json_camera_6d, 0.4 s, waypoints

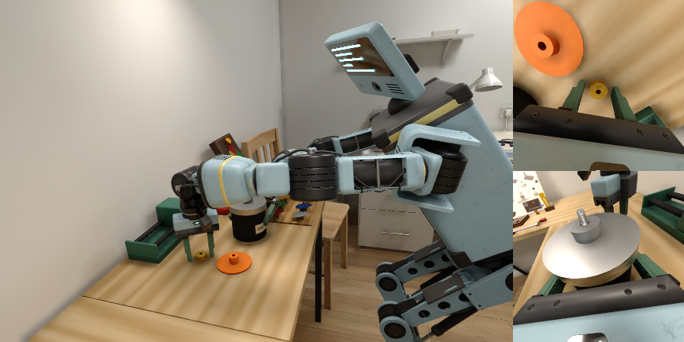R -23 144 916, -36 63 -69, -91 -8 40, 103. L -151 224 812, 6 95 32, -96 14 -24, 48. Base. Camera 479, -6 -95 -32
{"right": {"position": [-0.023, 0.144, 0.916], "rotation": [-0.200, -0.773, -0.602, -0.913, -0.077, 0.402], "gripper": 0.103}, "left": {"position": [-0.151, 0.224, 0.812], "rotation": [0.274, 0.290, -0.917, -0.960, 0.143, -0.242], "gripper": 0.048}, "base": [0.000, 0.000, 0.000]}

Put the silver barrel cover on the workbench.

{"right": {"position": [-0.024, 0.144, 0.916], "rotation": [-0.201, -0.774, -0.601, -0.912, -0.076, 0.403], "gripper": 0.102}, "left": {"position": [-0.152, 0.203, 0.806], "rotation": [0.227, 0.297, -0.928, -0.972, 0.129, -0.197], "gripper": 0.048}, "base": [0.000, 0.000, 0.000]}
